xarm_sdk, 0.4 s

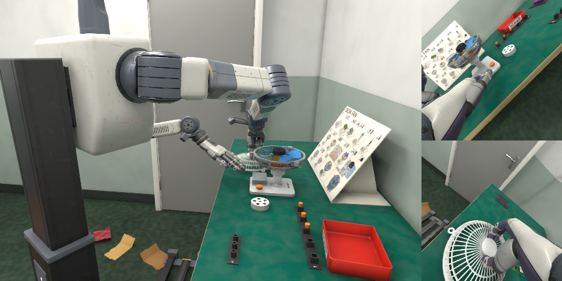R 699 -61 932, 0 0 -100, 85 53 0, 37, tips 15 20 124, 24 73 125, 6 73 125, -10 42 56, -22 42 51. L 479 -41 907, 3 -8 -100, -35 93 -9, 29, tips 56 -104 74, 26 -141 100, 4 -153 102, -18 -145 97, -40 -122 85. Base. Camera -334 -716 1356, 72 63 -29, 65 -76 -1
right.set_servo_cartesian([698.6, -60.5, 932.2, 179.9, 0.0, 121.8])
right.set_gripper_position(331)
right.move_thumb(15.2, 20.4, 124.0)
right.move_index(23.6, 72.7, 125.2)
right.move_middle(5.9, 72.9, 125.0)
right.move_ring(-9.9, 42.0, 56.0)
right.move_little(-21.9, 42.1, 50.8)
left.set_servo_cartesian([478.9, -41.5, 906.6, -175.1, 0.0, -159.7])
left.set_gripper_position(253)
left.move_thumb(55.9, -103.6, 74.5)
left.move_index(26.2, -141.1, 100.1)
left.move_middle(4.2, -153.4, 102.4)
left.move_ring(-17.8, -145.0, 97.1)
left.move_little(-39.5, -122.5, 84.9)
base.move(0.0, 0.0, 0.0)

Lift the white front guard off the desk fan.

right.set_servo_cartesian([698.7, -60.8, 923.8, 179.8, 0.1, 121.8])
right.set_gripper_position(200)
right.move_thumb(16.3, 36.9, 120.3)
right.move_index(22.6, 64.3, 123.4)
right.move_middle(5.9, 64.4, 122.8)
right.move_ring(-10.4, 41.5, 56.6)
right.move_little(-21.5, 42.1, 50.6)
left.set_servo_cartesian([478.7, -41.5, 906.9, -175.1, 0.0, -159.7])
left.set_gripper_position(255)
left.move_thumb(56.0, -103.6, 74.5)
left.move_index(26.4, -143.6, 96.3)
left.move_middle(4.3, -153.6, 102.2)
left.move_ring(-17.7, -145.0, 97.1)
left.move_little(-39.8, -123.3, 85.3)
